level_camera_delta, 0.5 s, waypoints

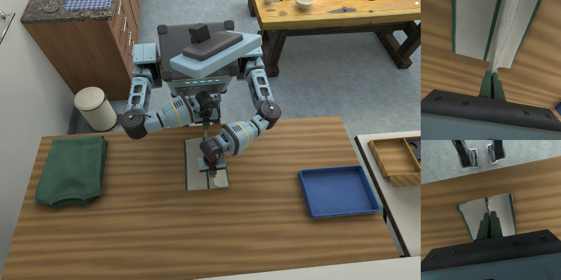R -15 1044 664, 2 100 0, 99 -2 14, 3. L 16 1044 408, 4 99 -12, 99 -2 13, 3. Base. Camera 1172, 1 87 49, 100 -1 0

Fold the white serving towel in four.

R460550490500500503502 L460550500499500500502 B500500500
